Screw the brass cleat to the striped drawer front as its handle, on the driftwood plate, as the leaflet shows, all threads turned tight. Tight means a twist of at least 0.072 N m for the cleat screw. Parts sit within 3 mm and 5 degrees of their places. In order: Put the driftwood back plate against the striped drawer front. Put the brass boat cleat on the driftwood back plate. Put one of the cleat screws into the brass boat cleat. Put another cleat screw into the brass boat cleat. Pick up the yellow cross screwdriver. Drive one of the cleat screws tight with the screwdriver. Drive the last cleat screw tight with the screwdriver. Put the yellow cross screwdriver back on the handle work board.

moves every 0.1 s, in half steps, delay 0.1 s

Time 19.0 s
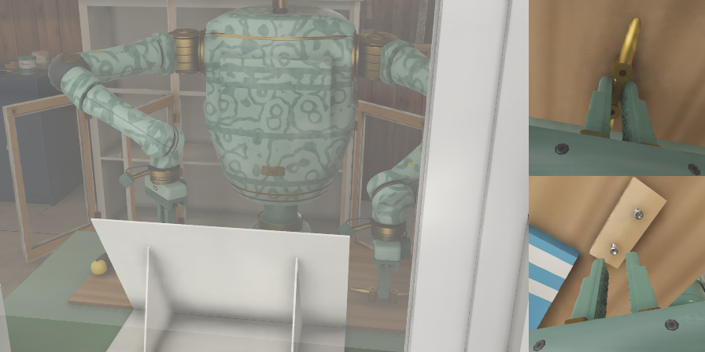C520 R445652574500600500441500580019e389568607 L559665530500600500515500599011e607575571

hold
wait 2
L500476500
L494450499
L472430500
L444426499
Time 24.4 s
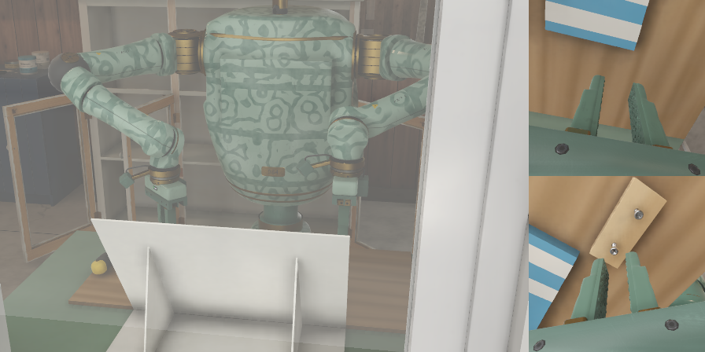C520 R445652574500600500441500580019e388568607 L542637545499600500515500599025e604558568

L582482507e562488545
L558488505
L530492503
hold
L502500500500500498500
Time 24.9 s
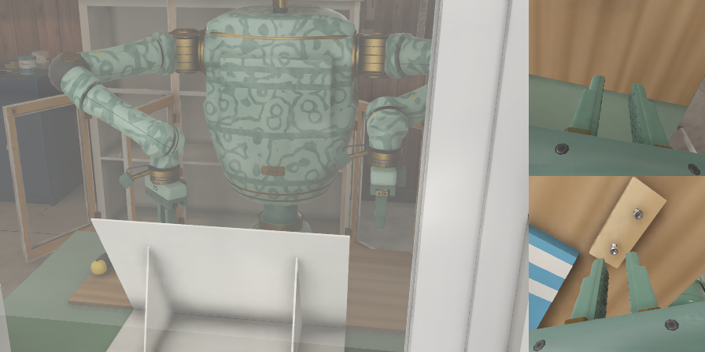C520 R445652574500600500441500580019e389568607 L558634547499600500515500599025e619556579

hold
R500500500
R498514498
R498528496502502498500
R498532496
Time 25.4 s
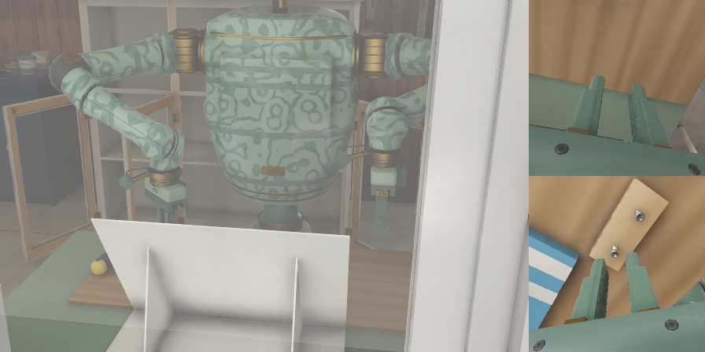C520 R445654573500600500441500580019e389568607 L558634546500600500515500599025e619556579

R500526498
R500514500
hold
hold
R500500502500500500481
hold
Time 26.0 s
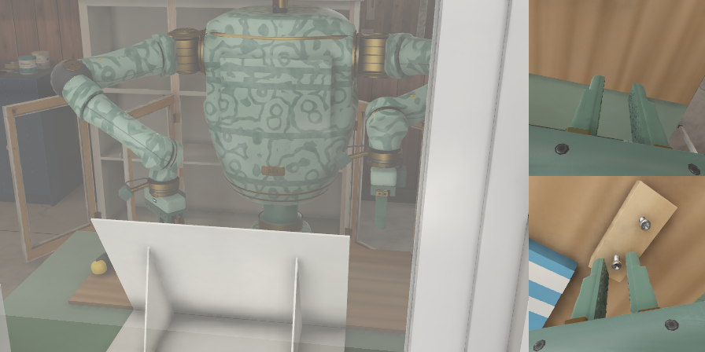C520 R444659573501600501441500581019e390571606 L558634546500600500515500599025e619556578

hold
hold
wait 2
R500476500
R502450498
R508430495500496500500
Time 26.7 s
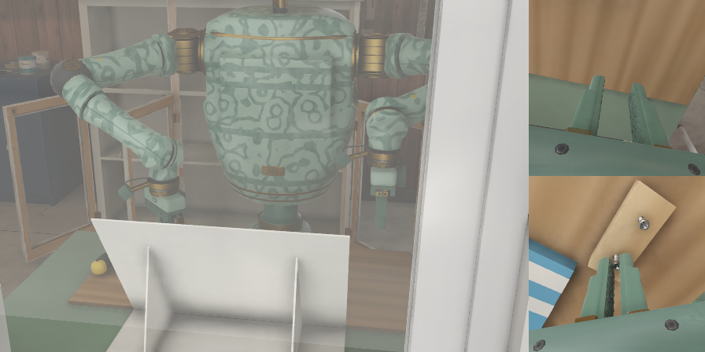C520 R444657573501600501441500581008e389571607 L558634546500600500515500599025e619556578

R519426488500490500500
R545436468500476500500
R573454448500462500500
R594470434500452500500
R601480426500446500500
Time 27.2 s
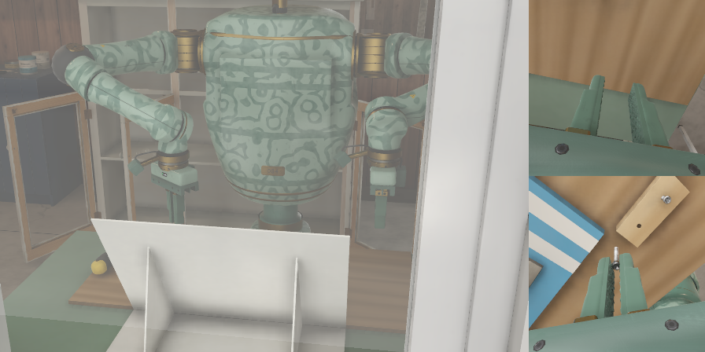C520 R453641566501600501429500570008e395562600 L558634547500600500515500599025e619556578

R605484426498444500500
R602486428498446500500
R598490430498450500500
R585498439498454498500
R555518461498470498500
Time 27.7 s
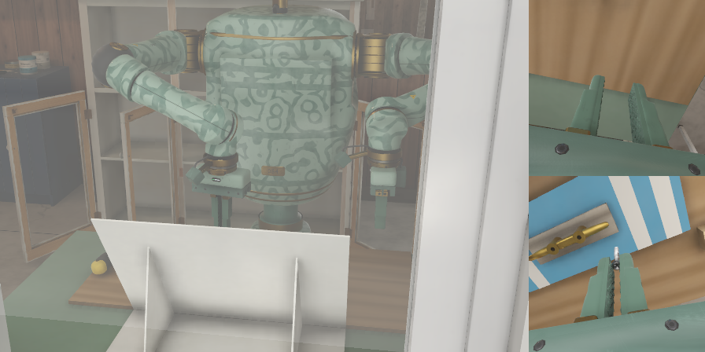C520 R480637547499600501404499529008e423559583 L558634546500600500515500599025e619556578

R523532484
R502526496498498500500
hold
hold
hold
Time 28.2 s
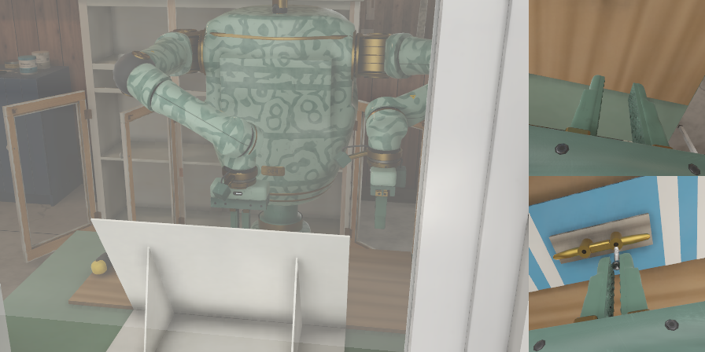C520 R487641542500600500401500515008e432563581 L558634546500600500515500599025e619556578

hold
hold
R498500502
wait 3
R502508502
R504518504
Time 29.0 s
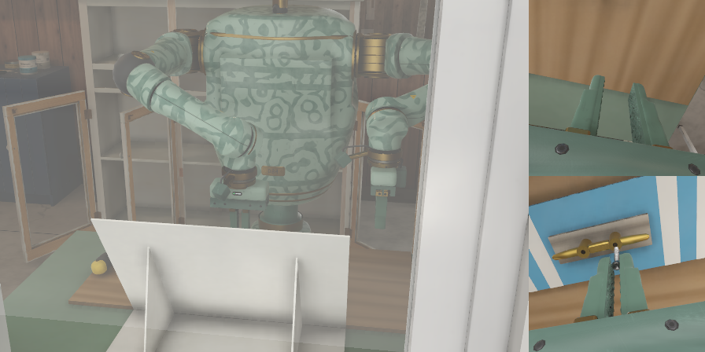C520 R487641542500600500401500515008e431563581 L558634546500600500515500599025e619556578

R502520504498498500500
R500516502e496518502
R500514502
R500514502
hold
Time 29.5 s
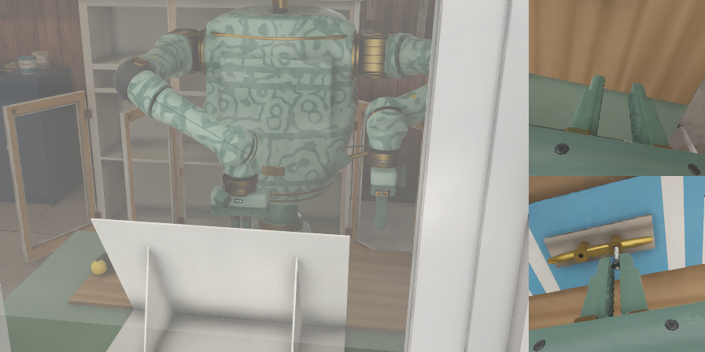C520 R487646542500600500401500515008e431567581 L558634546500600500515500599025e619556578

hold
hold
R500510500500502498500
R500518500
R500522502
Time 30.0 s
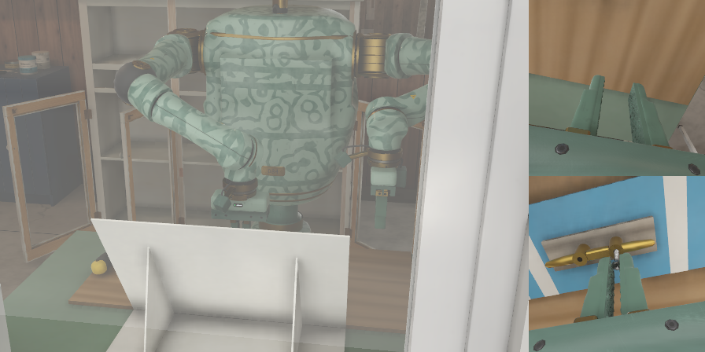C520 R487649542501600500401501515008e432569581 L558634546500600500515500599025e619556578

R502518502
R500516502
R498514500
R498512500
R500510502500504500500
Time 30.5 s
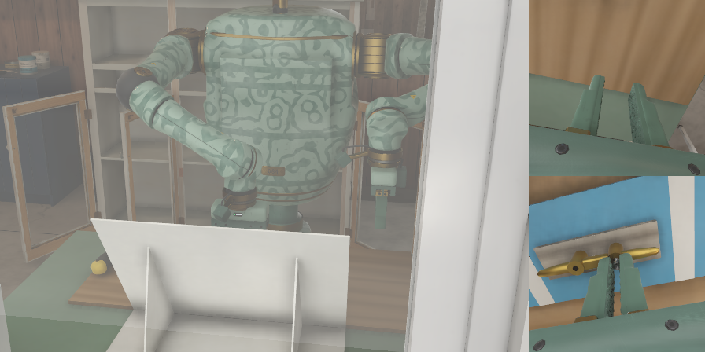C520 R487653542501600500401501515008e432571581 L558634546500600500515500599025e619556578

R500506502500528500500
R500504502500554500500
R500504502502576500500
R500504502502588500500
R500504502500594500500
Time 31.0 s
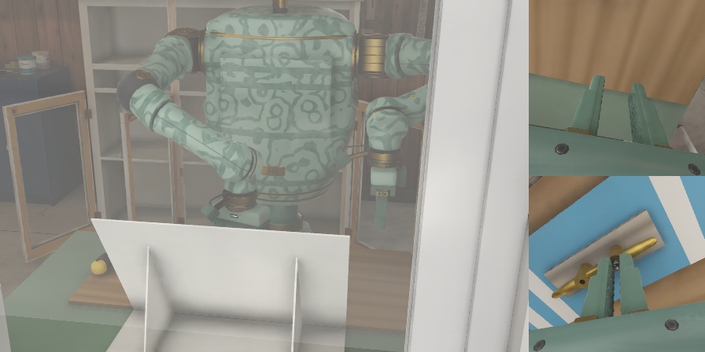C520 R487654542501600500421501561008e432574581 L558634546500600500515500599025e619556578

R500504502500596500500
R500504502502596500500
R500504502502596500500
R500502502500596500500
R500502502500596500500
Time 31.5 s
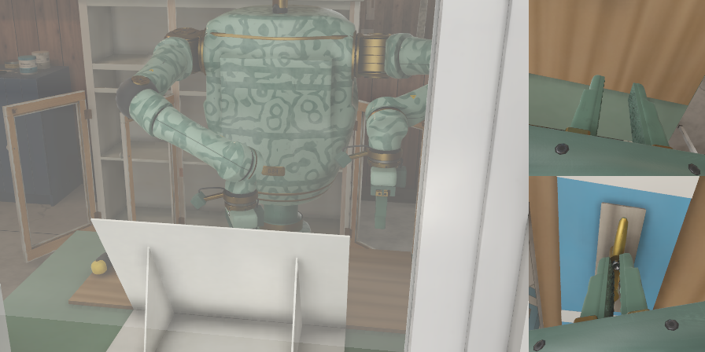C520 R487654542500600500486500599008e432576582 L558634546500600500515500599025e619556578

R500502502500596500500
R500502502500596500500
R500502502500596500500
R500502502502596498500e495526508
R500502502502596498500
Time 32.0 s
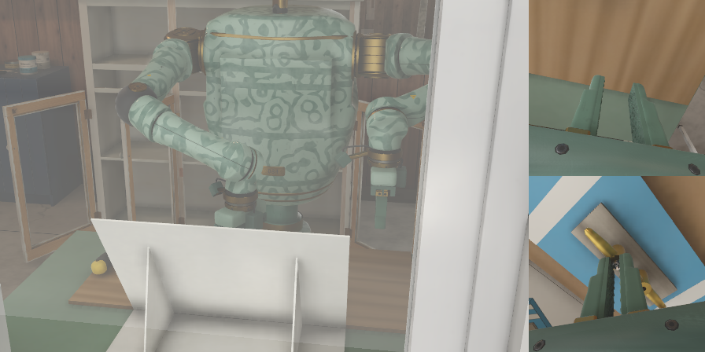C520 R487654542500600499567500575008e431580583 L558634546500600500515500599025e619556578

R500502502500596500500
R500502502500596500500
R500502502502592500500
R500502502502572500500
R500502502500548500500
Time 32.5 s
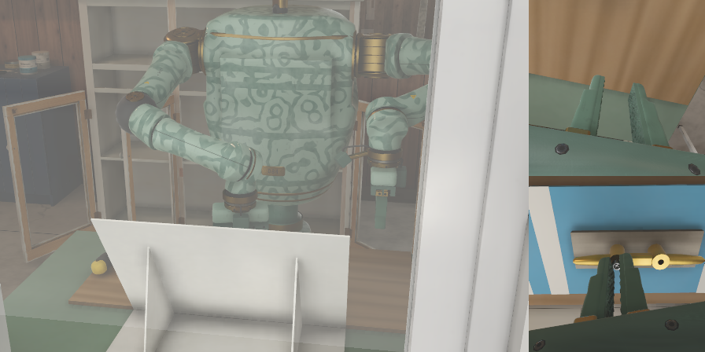C520 R487654542501600500600499500008e430586584 L558634546500600500515500599025e619556578

R500502502500526500500
hold
hold
R500502502500500500514
hold
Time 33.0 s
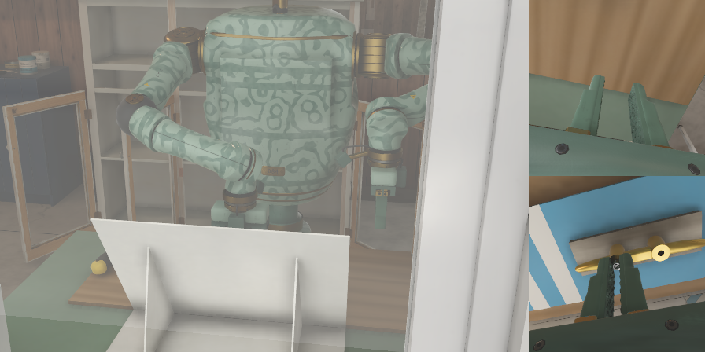C520 R487654542501600500599499484008e430587585 L558634546500600500515500599025e619556578

hold
hold
R498496502
R494474503500496500500
R483456511500488500500
R447464532500466500500
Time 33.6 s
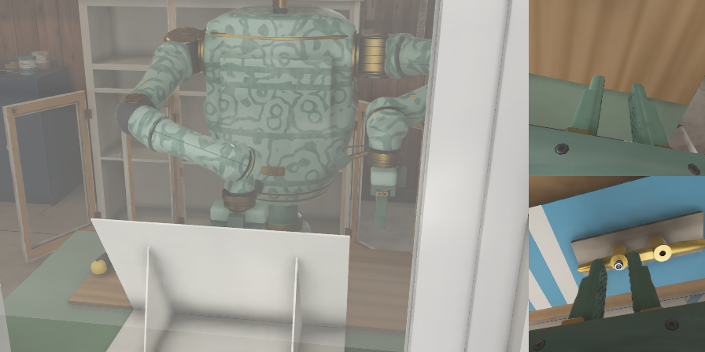C520 R487652542501600500599499485022e429586585 L558634546500600500515500599025e619556578

R409486553500444500500
R386502565500430500500
R382508568502426500500e389484561
R380508570502424502500
R382508570500424502500
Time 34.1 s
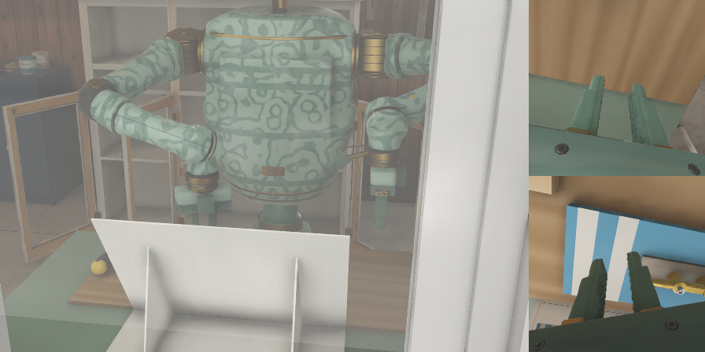C520 R465649555501600499594500534022e405580594 L558634546500600500515500599025e619556578

R386508567502428502500
R394508561502434502500
R418504549502448500500
R445502536502464500500
R472502518502482502500
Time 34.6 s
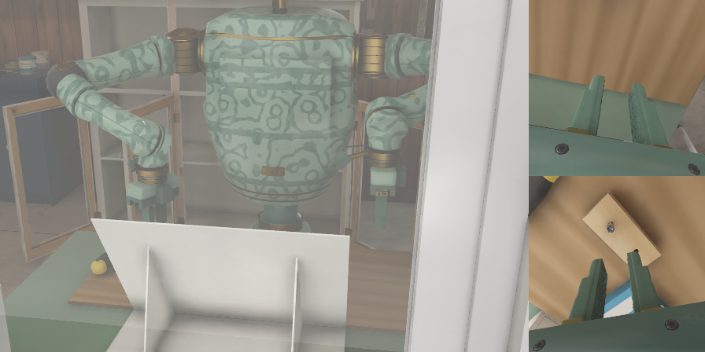C520 R437651571500600499558500581022e384573615 L558634546500600500515500599025e619556579

hold
R498500500
hold
R500502502
R499518506500500498500
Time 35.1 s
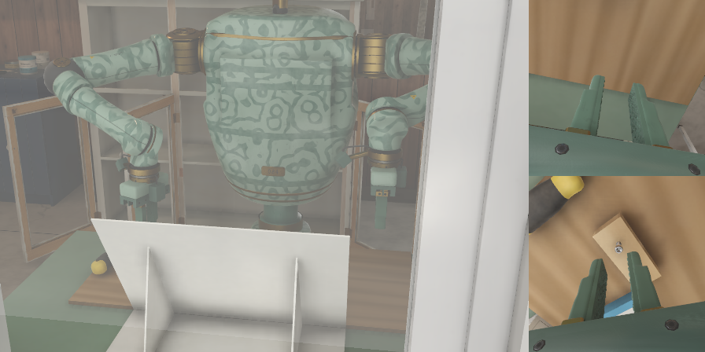C520 R434651574500600500552500586022e382572617 L558634546500600500515500599025e619556578

R497532508
R498536506
R500530502
R500516500
hold
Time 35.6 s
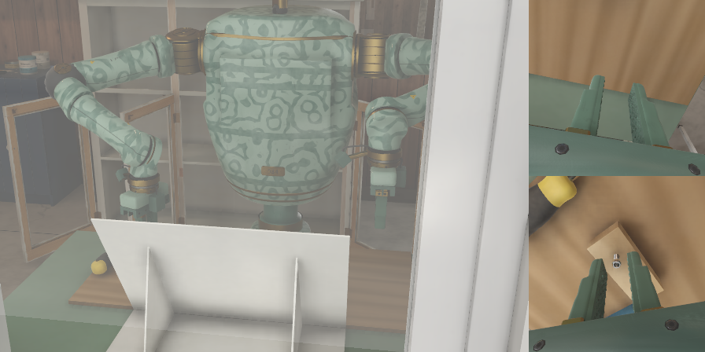C520 R433658575501600500552499586022e382576618 L558634546500600500515500599025e619556578

R500500500
R500500502498502500478
hold
R500498500500500500500
hold
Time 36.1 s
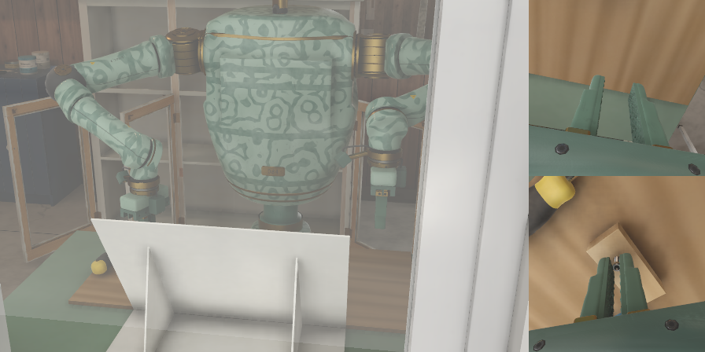C520 R433659575501600499552500585008e382576618 L558634546500600500515500599025e619556578

hold
hold
R500474502
R502448500
R510428495500494500500
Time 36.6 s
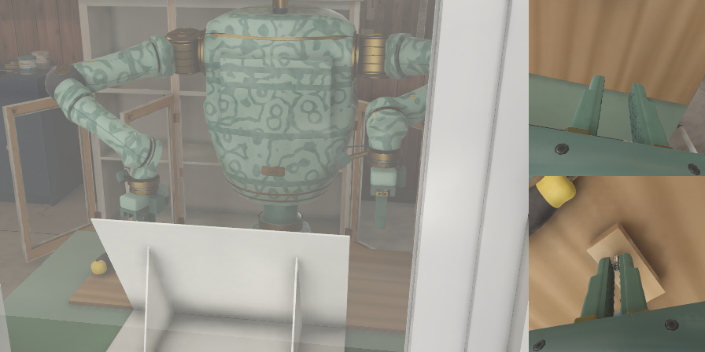C520 R433657574501600500552500585008e382575618 L558634546500600500515500599025e619556578

R525424486500486500500
R559436467500470500500
R592458452502454500500
R611476441502442500500
R618484438500438500500
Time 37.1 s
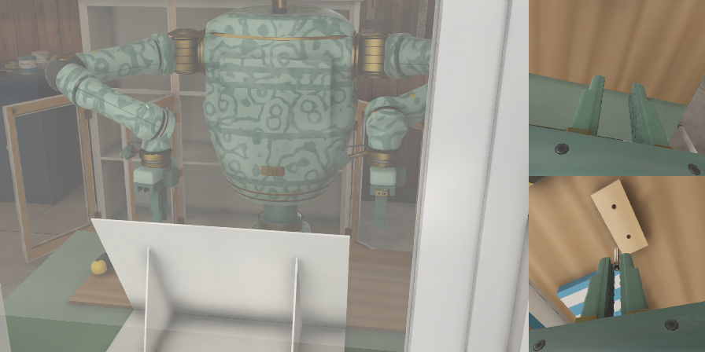C520 R445641568500600500533500594008e388568609 L558634547500600500515500599025e619556578

R620488438498436498500
R622488438498436498500
R622490438498436498500
R620490438498436500500
R613492439498438500500
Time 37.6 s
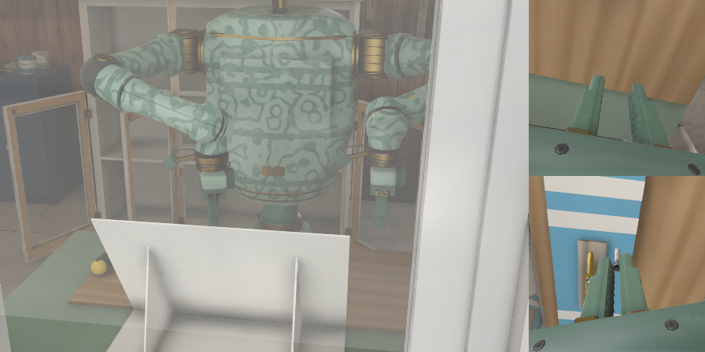C520 R476638552500600501476499597008e415565586 L558634546500600500515500599025e619556578

R601498446498446498500
R565518465498466498500
R529534484498484500500
R504528494
hold
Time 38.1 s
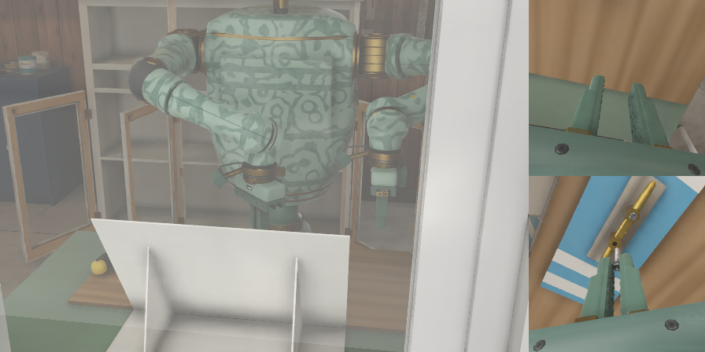C520 R497640540499600501441499581008e439567579 L558634546500600500515500599025e619556578

hold
hold
R504508502500500498500
R508516505
R508518505
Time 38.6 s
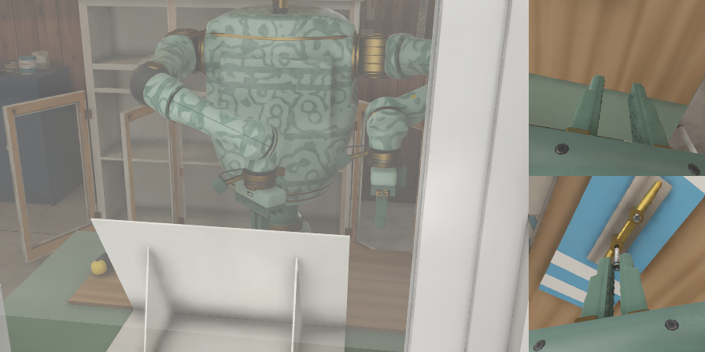C520 R497643540500600500441500581008e440568579 L558634546500600500515500599025e619556579

R502516502
R500516500
R500514500
R500510502
hold
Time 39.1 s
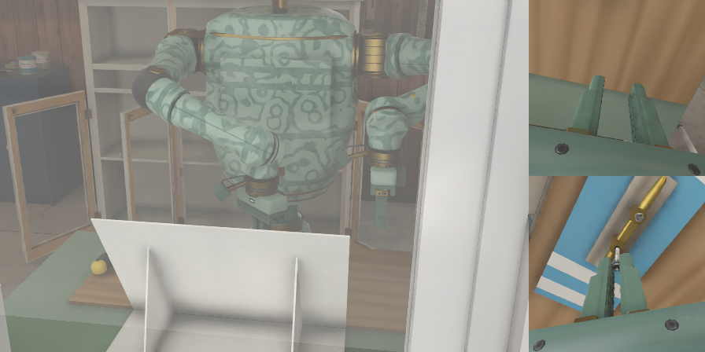C520 R498646540501600500441500581008e441571580 L558634547500600500515500599025e619556578

R498510502500500500500
hold
hold
R498500500
R498490500
R498488500
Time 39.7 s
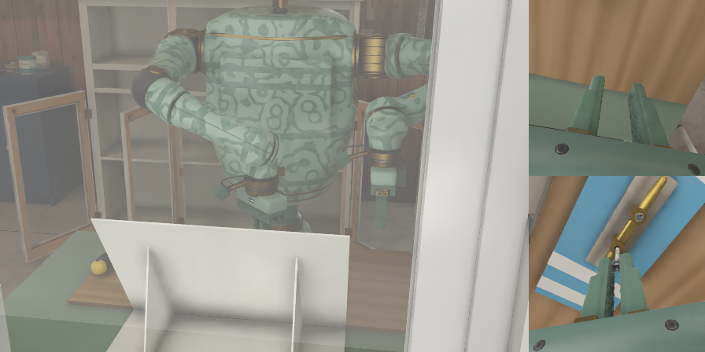C520 R498645540501600500441501581008e440571580 L558634547500600500515500599025e619556578

hold
hold
hold
R500506500
R502510500
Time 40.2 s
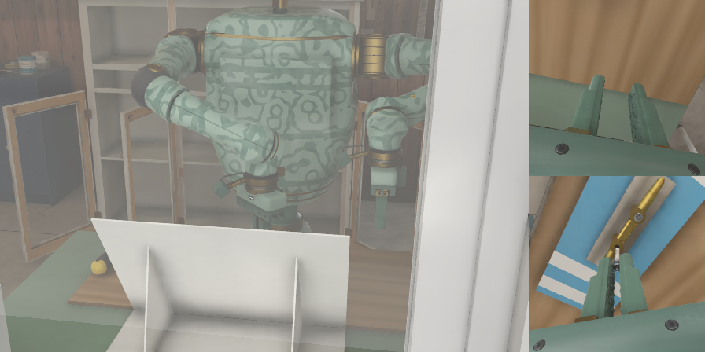C520 R498644540501600500441500581008e440570579 L558634546500600500515500599025e619556579

R502512500
R500512500
hold
hold
R500500502
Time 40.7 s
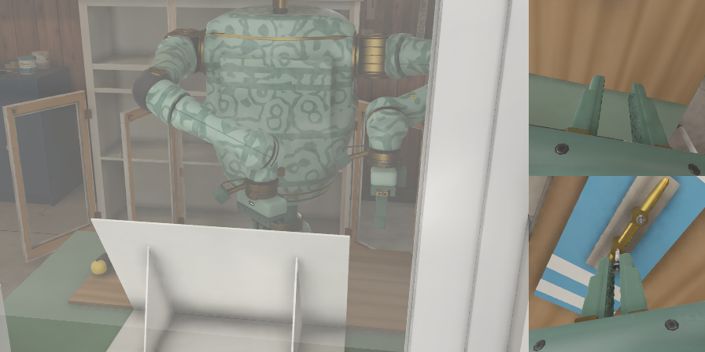C520 R498647540501600500441500581008e441572580 L558634546500600500515500599025e619556578

hold
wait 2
R500508502502500500500
R500518502
R500522502
R498520500
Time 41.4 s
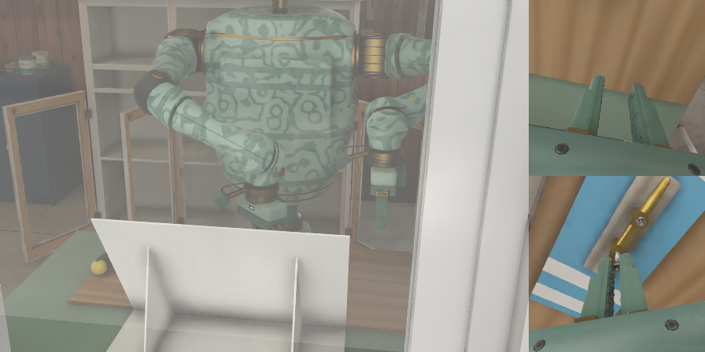C520 R498650540500600501441500581008e442574580 L558634546500600500515500599025e619556578

R498516500500500500500
R500514500
R500512500
R500510502500504500500
R500506500498528500500
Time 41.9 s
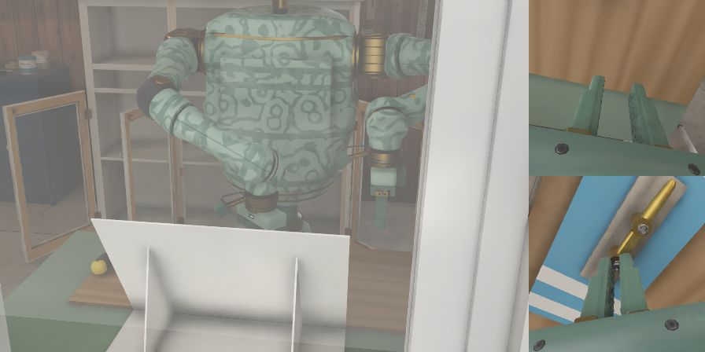C520 R498654540500600501441499581008e443576580 L558634546500600500515500599025e619556578

R500502502500554500500
R498502502500576500500
R498502502500588502500
R498502502500594502500
R498502502500596502500
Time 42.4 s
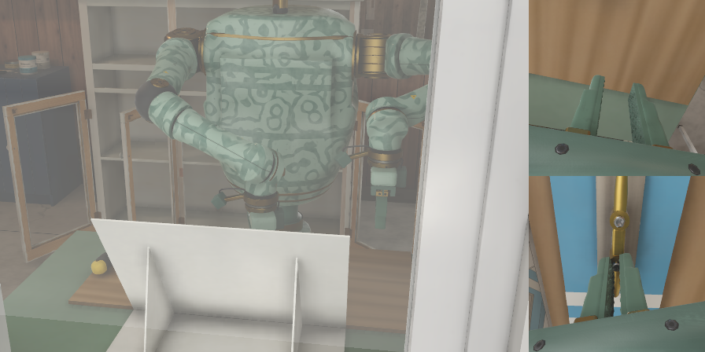C520 R498654540500600501496499600008e442577580 L558634546500600500515500599025e619556579

R498502502502596500500e496522506
R498502502502596500500
R498502502500596502500
R498502502500596502500
R498502504500596502500
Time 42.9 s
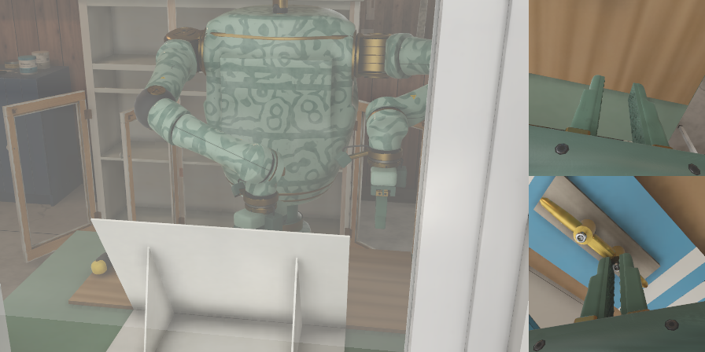C520 R498654540500600501573499568008e441582581 L558634546500600500515500599025e619556579

R498502504502596502500
R498502504502596502500
R498502504502596502500
R498502504502596502500
R498502504502596502500
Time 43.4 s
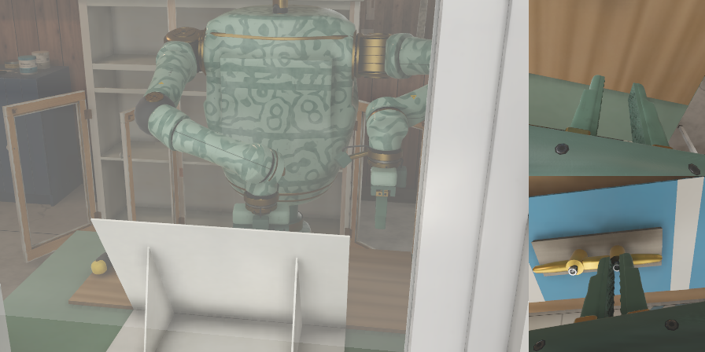C520 R498654540501600500599500489008e441585583 L558634546500600500515500599025e619556578

R498502504502596502500e501526508
R498502504502592502500
R498502504502574502500
R498502504502550502500
R498502504500526500500
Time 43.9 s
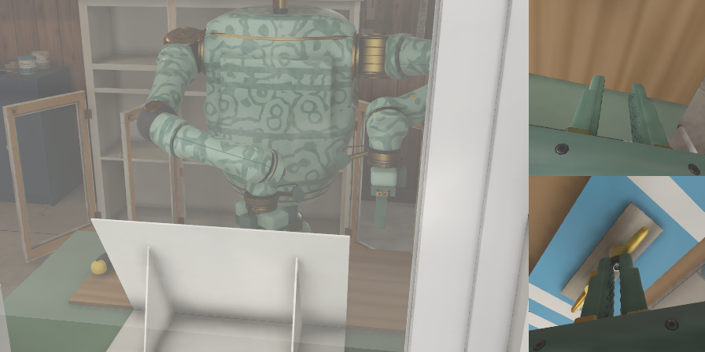C520 R498654540500600501565500424008e441590584 L558634546500600500515500599025e619556578

hold
hold
hold
R498502504502502502514
hold
R498500502502500500500
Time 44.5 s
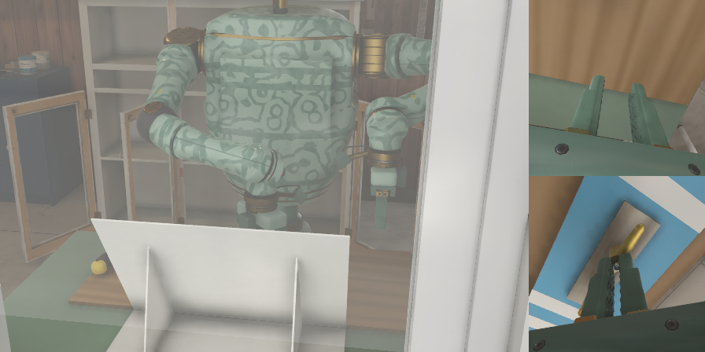C520 R498654540500600500559500419016e441591584 L558634546500600500515500599025e619556578

hold
R498486502500498500500
R496462504500494500500
R481456506500476500503
R459472515500446500500
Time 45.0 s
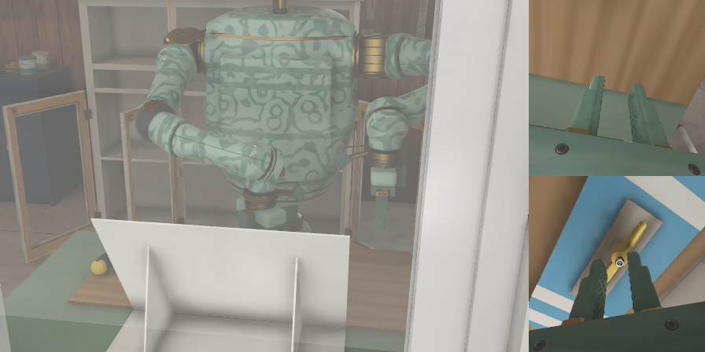C520 R497651541500600501560501420022e440589584 L558634546500600500515500599025e619556578

R442490521500424500500
R434496525500416498500
R432498524500412498504
R432500526500412500500
R434502527500412500503
